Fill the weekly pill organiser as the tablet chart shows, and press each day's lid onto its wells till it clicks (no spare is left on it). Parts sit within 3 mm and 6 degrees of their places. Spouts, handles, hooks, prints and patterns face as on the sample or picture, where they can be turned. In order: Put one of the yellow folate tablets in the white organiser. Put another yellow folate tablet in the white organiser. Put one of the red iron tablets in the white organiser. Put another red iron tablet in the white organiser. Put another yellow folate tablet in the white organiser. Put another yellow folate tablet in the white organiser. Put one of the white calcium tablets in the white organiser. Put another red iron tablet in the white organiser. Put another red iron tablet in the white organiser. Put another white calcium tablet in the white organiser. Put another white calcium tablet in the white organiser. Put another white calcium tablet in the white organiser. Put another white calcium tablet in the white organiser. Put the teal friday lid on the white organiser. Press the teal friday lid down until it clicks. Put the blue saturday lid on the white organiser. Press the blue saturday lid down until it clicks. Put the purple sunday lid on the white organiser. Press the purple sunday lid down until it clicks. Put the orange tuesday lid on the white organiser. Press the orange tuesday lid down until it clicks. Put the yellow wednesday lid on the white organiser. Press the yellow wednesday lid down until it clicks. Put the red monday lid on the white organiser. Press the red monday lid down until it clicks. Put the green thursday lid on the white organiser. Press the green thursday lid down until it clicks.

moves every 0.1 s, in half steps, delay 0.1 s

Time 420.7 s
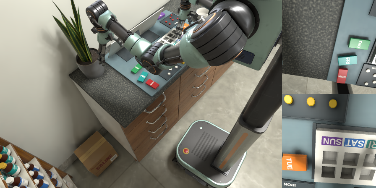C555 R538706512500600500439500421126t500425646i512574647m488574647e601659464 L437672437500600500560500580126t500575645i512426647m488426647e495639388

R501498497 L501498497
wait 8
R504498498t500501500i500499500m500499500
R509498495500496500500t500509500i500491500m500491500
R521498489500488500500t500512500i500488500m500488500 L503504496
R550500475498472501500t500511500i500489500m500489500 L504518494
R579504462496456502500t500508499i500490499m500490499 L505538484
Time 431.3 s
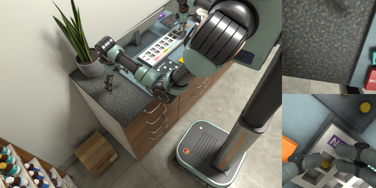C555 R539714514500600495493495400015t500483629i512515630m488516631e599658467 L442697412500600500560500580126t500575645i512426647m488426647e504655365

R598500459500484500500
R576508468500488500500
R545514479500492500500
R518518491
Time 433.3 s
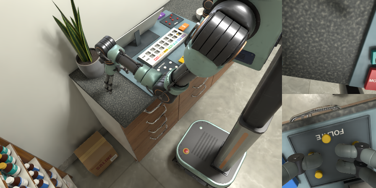C555 R567716498496600497414495450015t500483629i512515630m488516631e638653461 L442697412500600500560500580126t500575645i512426647m488426647e504655365

R506508495500518500500
hold
R501500497500502500500
hold
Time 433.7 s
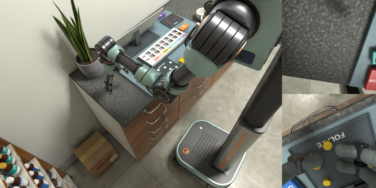C555 R568718498495600498408495461015t500483629i512515630m488516631e639653459 L442697412500600500560500580126t500575645i512426647m488426647e504655365

hold
R500502500
R500508500
R500518500
R500524500
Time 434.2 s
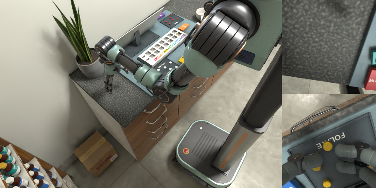C555 R568719498495600497408495461015t500483629i512515630m488516631e639653459 L442697412500600500560500580126t500575645i512426647m488426647e504655365

R500520500
R501512497t500505501i500496501m500495500
hold
Rt500502500i500498500m500498500
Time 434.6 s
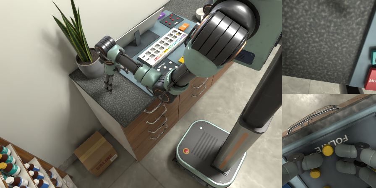C555 R567723498495600498408495461014t500484629i512515631m488515631e637654457 L442697412500600500560500580126t500575645i512426647m488426647e504655365

Rt500502499i500498499m500499499
Rt500502498i500498498m500499499
R500498500
R500498500501500502500t500502499
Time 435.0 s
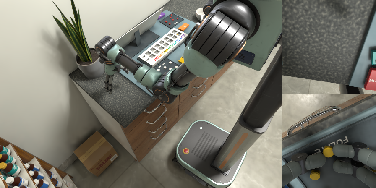C555 R568724498495600498408495461008t500487629i512513631m488512630e637654457 L442697412500600500560500580126t500575645i512426647m488426647e504655365

R502492499
R501482497
R499466498500498500500m500499500
R496456500502496499500
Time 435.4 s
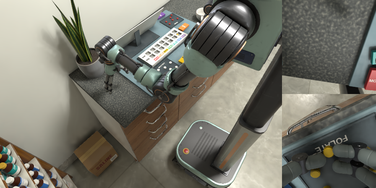C555 R567722498494600498408494461007t500488629i512513630m488511630e638654458 L442697412500600500560500580126t500575645i512426647m488426647e504655365

R477458507502482499500
R450470516500466500500
R417484527499446498500
R392494535501430497500
